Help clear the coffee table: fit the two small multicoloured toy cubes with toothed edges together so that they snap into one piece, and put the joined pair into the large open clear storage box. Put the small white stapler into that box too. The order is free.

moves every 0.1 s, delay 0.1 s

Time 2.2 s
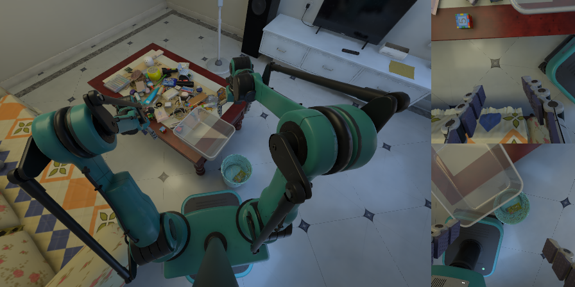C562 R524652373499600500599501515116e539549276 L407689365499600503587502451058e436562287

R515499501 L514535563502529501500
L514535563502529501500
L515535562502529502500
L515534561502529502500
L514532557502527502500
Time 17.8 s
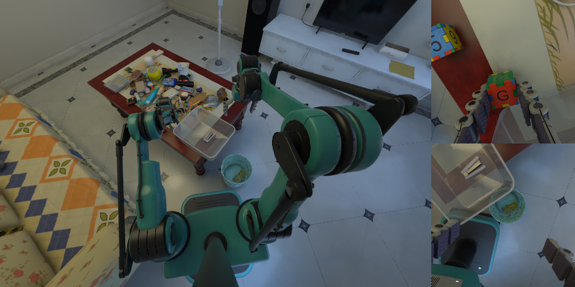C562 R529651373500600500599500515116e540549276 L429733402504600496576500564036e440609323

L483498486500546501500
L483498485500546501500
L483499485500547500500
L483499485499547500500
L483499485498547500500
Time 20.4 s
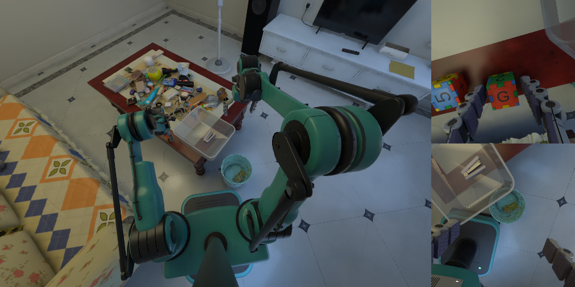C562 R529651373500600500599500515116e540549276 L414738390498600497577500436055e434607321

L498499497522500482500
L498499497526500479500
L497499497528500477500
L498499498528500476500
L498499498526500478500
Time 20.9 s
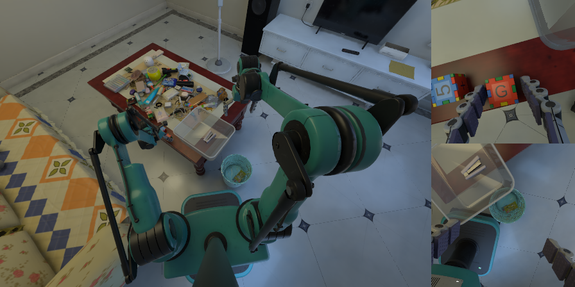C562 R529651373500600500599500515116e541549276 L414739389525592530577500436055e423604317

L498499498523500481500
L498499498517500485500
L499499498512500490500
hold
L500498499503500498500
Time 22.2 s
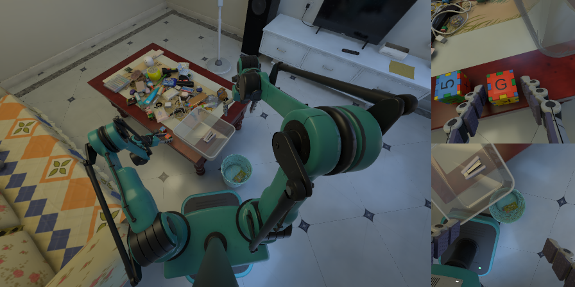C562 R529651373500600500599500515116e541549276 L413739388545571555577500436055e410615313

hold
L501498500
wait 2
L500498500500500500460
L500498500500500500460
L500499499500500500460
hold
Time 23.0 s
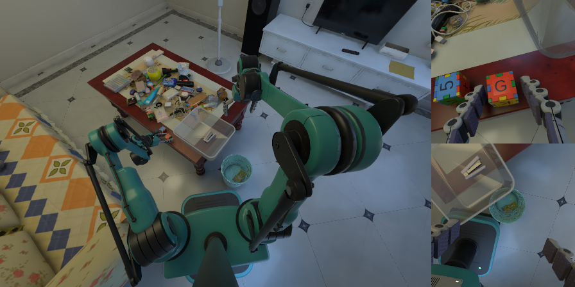C562 R529651373500600500599500515116e541549276 L414739388545571554577500436055e410615313

L501499499500500500460
L501498500500500500490
L501498500500500500490
L501498500500500500490
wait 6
L499498499
hold
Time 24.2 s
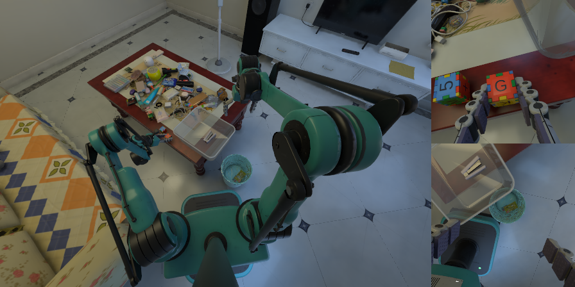C562 R529651373500600500599500515116e541549276 L414739388545571554577500436036e410615313

hold
hold
L501492499
L501485499499498499500
L501477500494491493500
L501475500488481486500
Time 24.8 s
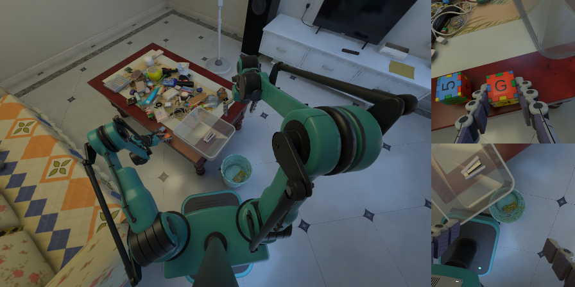C562 R529651373500600500599500515116e541549276 L413738388545571554577499437036e410613313

L500481500481470477500
L500489500477462471500
L500496500474458468500
L501498500473457467500
L501498500472457467500
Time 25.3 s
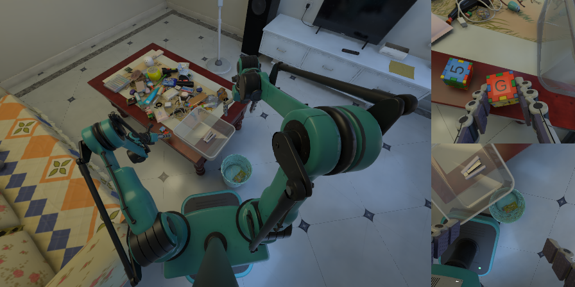C562 R529651373500600500599500515116e541549276 L413731388545571555589460478036e411608311

L501498500472457467500
L501498499472456466500
L501498499472456466500
L501498499472456466500
L500498500472457467500
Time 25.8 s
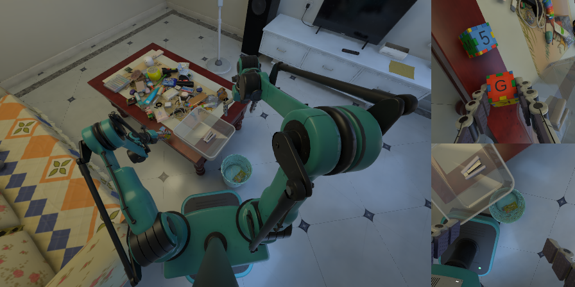C562 R529651373500600500599500515116e541549276 L414731388545571554550430551036e411608311

L500498500472457467500
L501498500472456467500
L501498500472456467500
L501498500473456467500
L501498500475459469500
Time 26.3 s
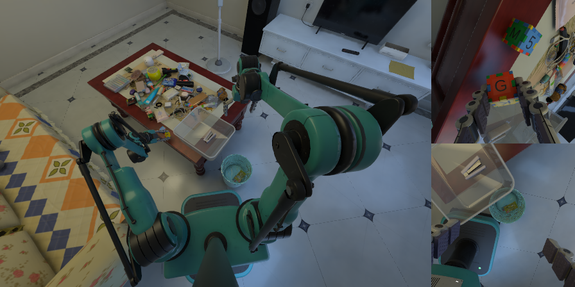C562 R529651373500600500599500515116e541549276 L414731389545571554472454584036e411607312

L501499499477464472500
L500501499483473479500
L500504499489483487500
L500503500495491494500
hold
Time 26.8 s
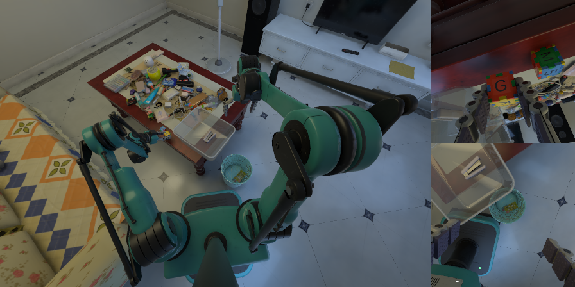C562 R529651373500600500599500515116e541549276 L414732389545571555425497566036e411608312

L501499500499499499500
hold
hold
hold
L500502499
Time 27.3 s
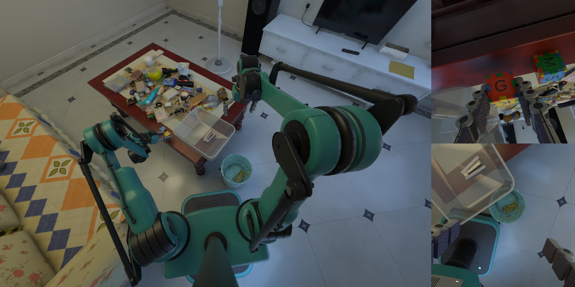C562 R529651373500600500599500515116e541549276 L414733389545571554423500564036e411609312

L500506499
L500512499
L501515499
L501514499
L501511499
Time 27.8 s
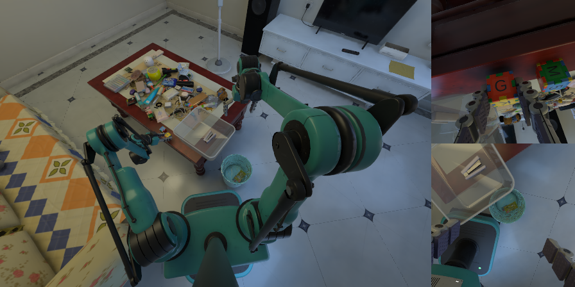C562 R529651373500600500599500515116e541549276 L414737389545571554423500564036e410613313

L501506499
hold
hold
hold
L500500500500500500519
hold
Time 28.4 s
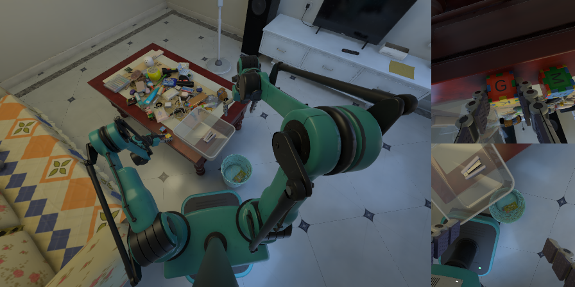C562 R529651373500600500599500515116e541549276 L414740389545570555423500564036e410615313

hold
hold
hold
hold
L499493498
L498486496
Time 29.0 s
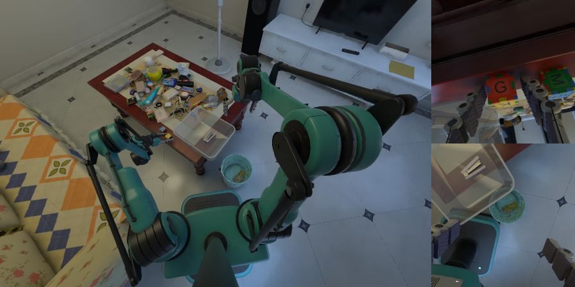C562 R529651373500600500599500515116e541549276 L414740389545570555423500564055e410616313

L494472493499500501500
L491460492497500503500
L486451497491499507500
L483451506484499513500
L484463518477498518500
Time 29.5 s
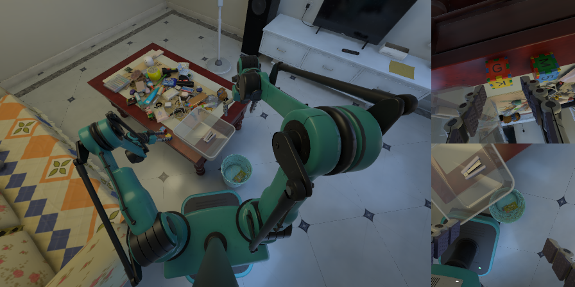C562 R529651373500600500599500515116e541549276 L411729387543574552423500564055e411604310

L486479528474498521500
L489492534472498523500
L490499536472498523500
L491504534475497522500
L493509529479497519500
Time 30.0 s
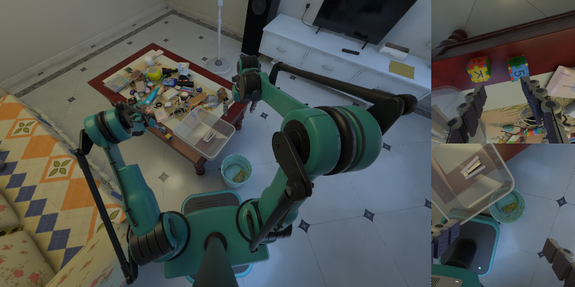C562 R529651373500600500599500515116e541549276 L405720397518596520421502562055e424596313

L495513519486498514500
L498514510
L499510503
hold
hold
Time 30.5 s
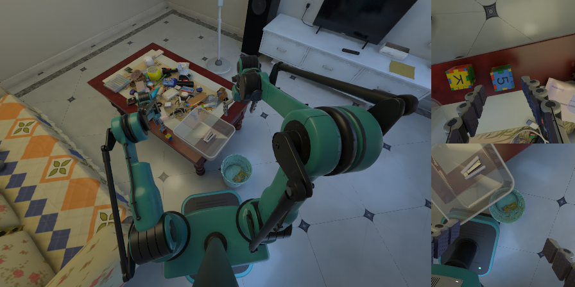C562 R529651373500600500599500515116e541549276 L402725405500600500420501560055e429609320

hold
hold
L501505499
L501513499
L501523499
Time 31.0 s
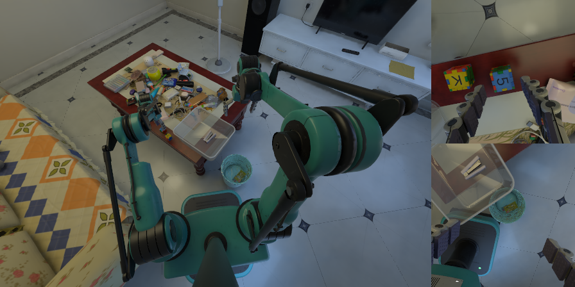C562 R529651373500600500599500515116e541549276 L402727405500600500420500560055e429610321

L501528499
L501526499
L501520499
L501511499
hold
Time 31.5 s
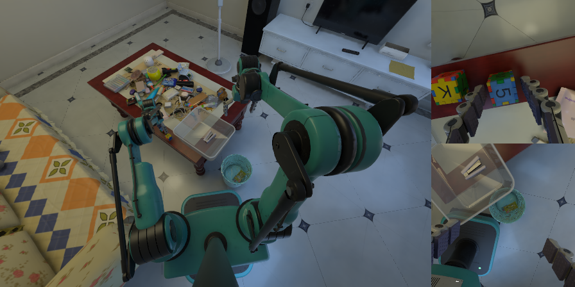C562 R529651373500600500599500515116e541549276 L403737405500600500420500560055e429618322

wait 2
L500498500500500500460
L500498500500500500460
L500498500500500500460
L500499499500500500460
L500499499500500500464
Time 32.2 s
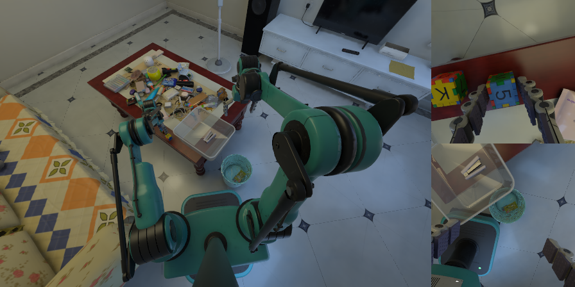C562 R529651373500600500599500515116e541549276 L403738405500600500420500560036e429619323

hold
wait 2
L500492500
L502483498
L507469491500501501500
L515460482500502501500
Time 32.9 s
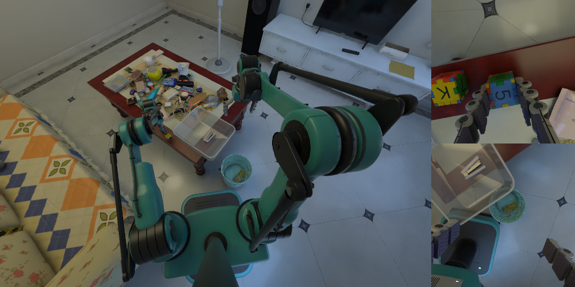C562 R529651373500600500599500515116e541549276 L403737405500600500420500559036e429618322

L525465470500504500500
L531476462500504500500
L529488465500504499500
L522494473
L512497485
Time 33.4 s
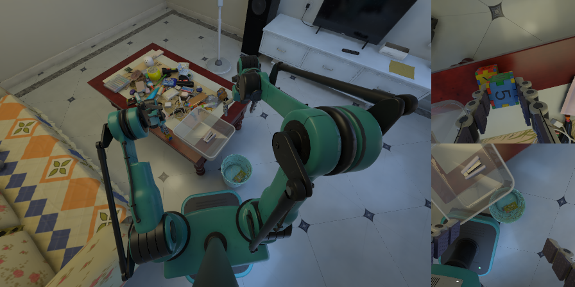C562 R529651373500600500599500515116e540549276 L412725394499600501422499563036e433598318

hold
L501499498499500500500
hold
hold
hold
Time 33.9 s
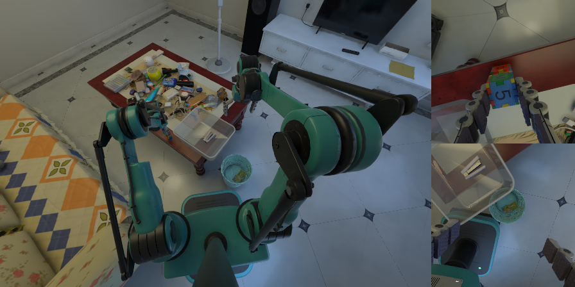C562 R529651373500600500599500515116e540549276 L415725390500600500423500564036e435596317

L500503499
L500508500
L500512500
L500513500
L501512499
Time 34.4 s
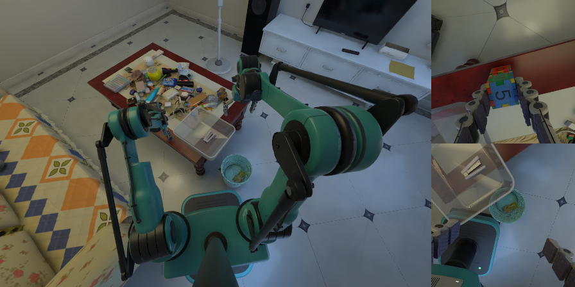C562 R529651373500600500599500515116e541549276 L415728390500600500423500564036e434598318

L501510499
L500509499
hold
hold
hold
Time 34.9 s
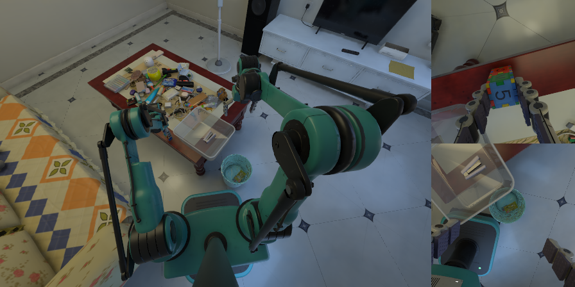C562 R529651374500600500599500515116e540549277 L415729391500600500423500564036e434600319

L500505499
L500500499
L500492499
L500484499
L501479499
L501481499
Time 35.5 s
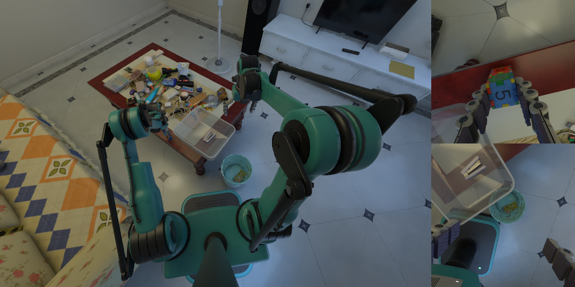C562 R529651373500600500599500515116e541549276 L415728390500600500423500564036e434598317

L501488500
L500494500
hold
hold
hold
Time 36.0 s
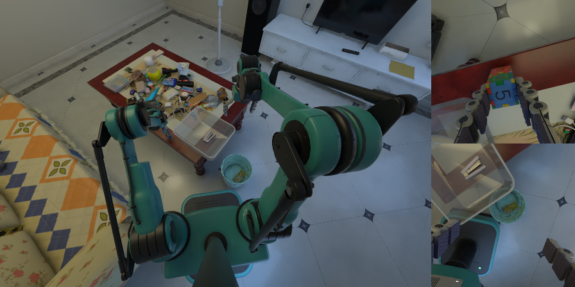C562 R529651373500600500599500515116e540549276 L415723390500600500423500564036e435595316

L500491499
L500482499
L500465499
L501449499
L504435499
L510428498
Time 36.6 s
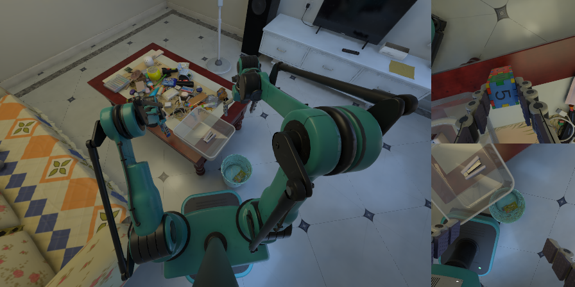C562 R529651373500600500599500515116e541549276 L415714390500600500423500564036e436588313

L527434497
L545447495
L563470494
L572490493
L575510493
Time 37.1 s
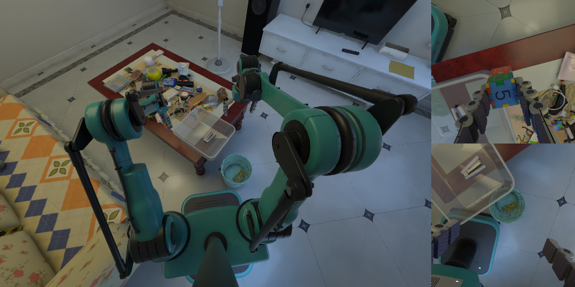C562 R529651373500600500599500515116e540549276 L428690389500600500423500564036e444573302

L571524493
L558541494
L542555495
L524566497
L511568498
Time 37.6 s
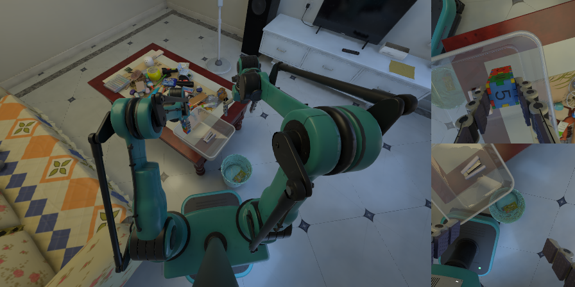C562 R529651373500600500599500515116e540549276 L455701387499600500423500564036e455576307

L503558499
L500545498
L500530499
L500520499
L500510499
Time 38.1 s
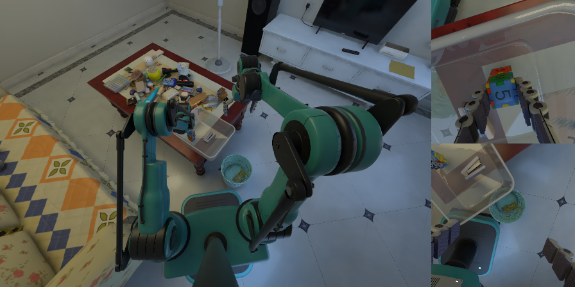C562 R529651373500600500599500515116e540549276 L458725386500600500423500564036e456592317

L500504499
hold
hold
L499500500500500500520
hold
hold
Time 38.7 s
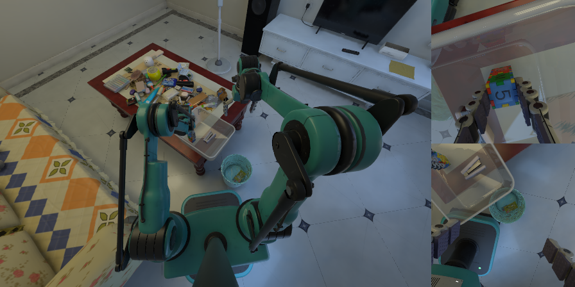C562 R529651373500600500599500515116e540549276 L458728386500600500423500564036e456594318

hold
hold
hold
L500492499
L500484499
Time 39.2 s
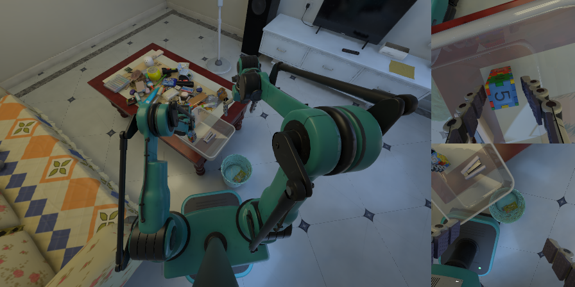C562 R529651373500600500599500515116e540549276 L458728386500600500423500564056e456594319

L499470499
L497457498
L493443496
L489434493
L484430491
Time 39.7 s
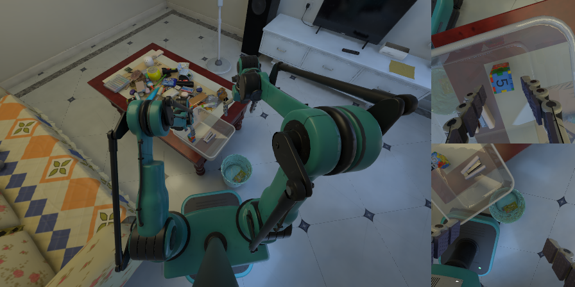C562 R529651373500600500599500515116e540549276 L456713386500600500423500564056e456585313

L481431489
L481436489
L482444490
L487457492
L491471495
